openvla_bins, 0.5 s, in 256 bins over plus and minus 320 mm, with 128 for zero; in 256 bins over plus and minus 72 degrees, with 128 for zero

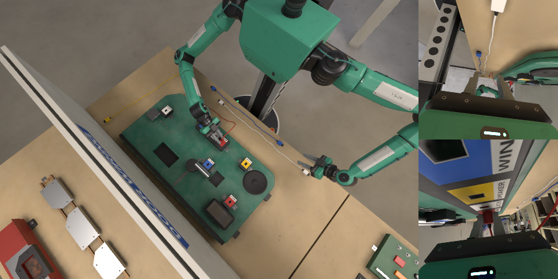R 63 2 1109, 58 73 36, 70 -68 24, 21. L 488 103 1045, -58 -33 74, -70 67 -24, 42. Base. Camera 1145, 0 -33 -94

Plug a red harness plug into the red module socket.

128 126 123 127 130 127 1 128 128 128 128 128 128 98 128 128 128
